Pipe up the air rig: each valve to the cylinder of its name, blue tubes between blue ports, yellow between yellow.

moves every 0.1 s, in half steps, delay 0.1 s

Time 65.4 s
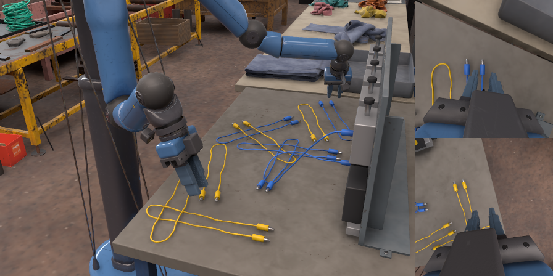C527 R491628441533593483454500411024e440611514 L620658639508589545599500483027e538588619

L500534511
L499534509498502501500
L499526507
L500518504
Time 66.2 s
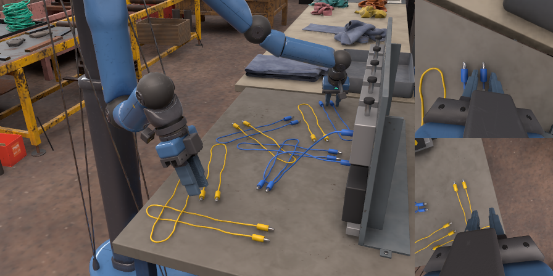C527 R491628441533593483454500411024e440611514 L620667642508590544598500482022e542584620

hold
hold
hold
L499492498
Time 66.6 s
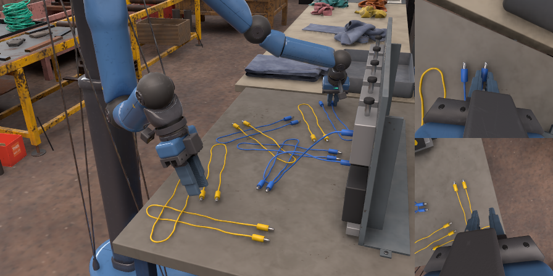C527 R491628441533593483454500411024e440611514 L620666642508590543598500482013e542584620

L498482496500502500500
L498472490500508500500
L498464484500516500500
L493466477500528500500
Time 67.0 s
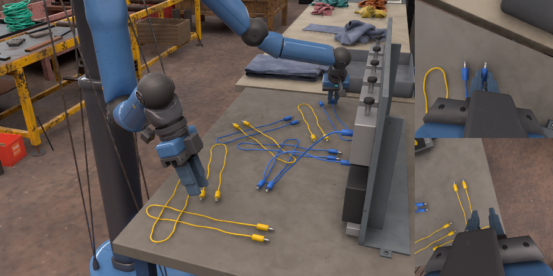C527 R491628441533593483454500411024e440611514 L620663640509590543598500479013e538588620

L493470473500542500500
L492476471500550500500
L493482468500554500500
L493488466500558500500
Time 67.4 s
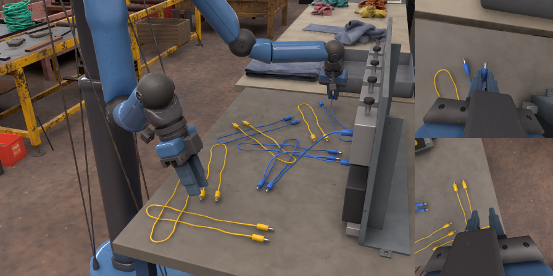C527 R491628441533593483454500411024e440611514 L619656634521590538587500452013e527596619

L493492466500558500500
L493494466500558500500
L492494464500558500500
L492494464500558500500
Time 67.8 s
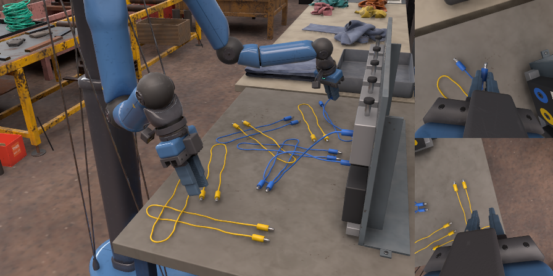C527 R491628441533593483454500411024e440611514 L617654627536590526558500418013e517603620

L492496464500556500500
L493498462500556500500
L497496460499558498500
L500496459499558498500
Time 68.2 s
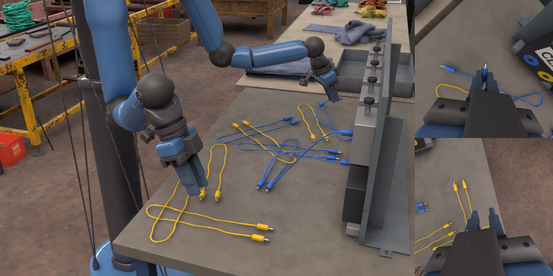C527 R491628441533593483454500411024e440611514 L616653618543590508517500401013e511605621

L506496456500556500500
L515496457500550500500
L523498460499540498500
L530498468499526498500
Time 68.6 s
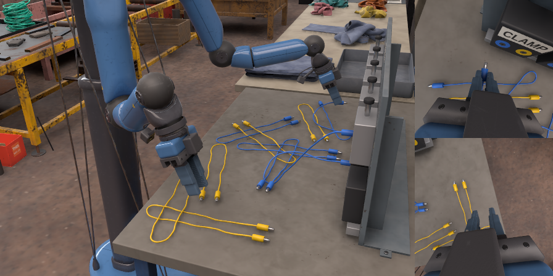C527 R491628441533593483454500411024e440611514 L617652609543589489475500403013e512605621

L531498476500514500500
L526498485
L518498491500502500500
hold
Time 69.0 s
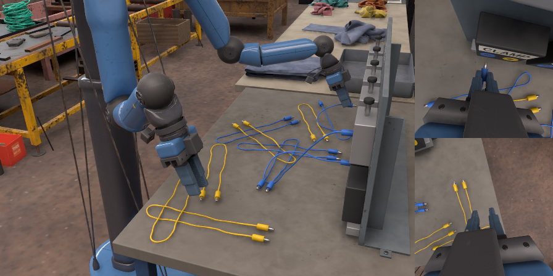C527 R491628441533593483454500411024e440611514 L624652603542589483463500407013e519601620

hold
hold
hold
L506500498
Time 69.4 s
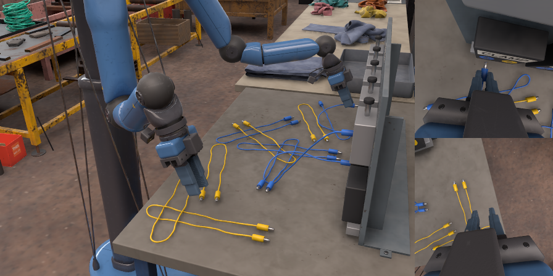C527 R491628441533593483454500411024e440611514 L624652603542589483462500407013e520601620

L511500495500502500500
L511498495
L509500496
L511498495
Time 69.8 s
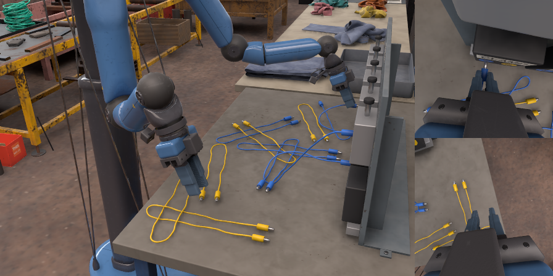C527 R491628441533593483454500411024e440611514 L627652602542589483461500408013e523599620

L511498495
L512498493
L519498492499500498500
L522498491
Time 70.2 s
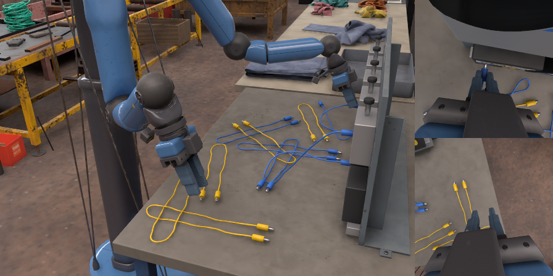C527 R491628441533593483454500411024e440611514 L628652601541590483461500408013e525598619

L526498489
L530498488
L533498486
L528498489
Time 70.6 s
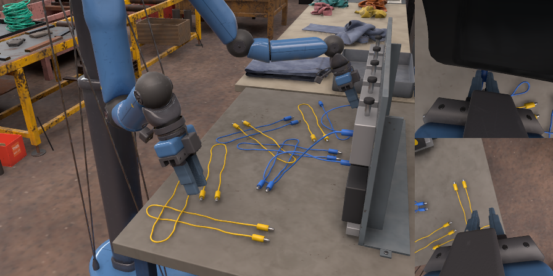C527 R490628441534593483454500411024e440611514 L630652601540590483461500408013e529595618

hold
L519498492
L509498496
L504498498
